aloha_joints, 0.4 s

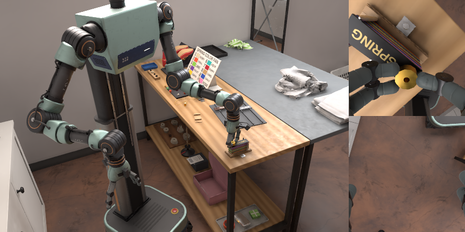R joints -15 39 112 38 -92 -76, 347 -385 146, 0 0 -100, 0 100 0, 126, tips 0 -75 146, 12 74 147, -12 74 147. L joints 14 -5 74 -5 -87 100, 491 202 60, 0 1 -100, 14 -99 -1, 18, tips 0 19 130, 12 -16 130, -12 -16 130. Torso joints 892. Base. Camera 1056 -907 976, -55 66 -51, 79 60 -7
[0.242, -0.085, 1.284, -0.091, -1.523, 1.739, 0.14, 0.000, 0.019, 0.130, 0.012, -0.016, 0.130, -0.012, -0.016, 0.130, -0.266, 0.687, 1.950, 0.659, -1.604, -1.334, 1.00, 0.000, -0.075, 0.146, 0.012, 0.074, 0.147, -0.012, 0.074, 0.147, 0.892, 0.000, 0.000, 0.000]

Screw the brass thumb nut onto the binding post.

[0.236, -0.081, 1.293, -0.078, -1.524, 0.827, 0.02, 0.000, 0.012, 0.127, 0.012, -0.009, 0.126, -0.012, -0.010, 0.127, -0.266, 0.687, 1.951, 0.660, -1.603, -1.333, 1.00, 0.000, -0.075, 0.146, 0.012, 0.074, 0.147, -0.012, 0.074, 0.147, 0.892, 0.000, 0.000, 0.000]
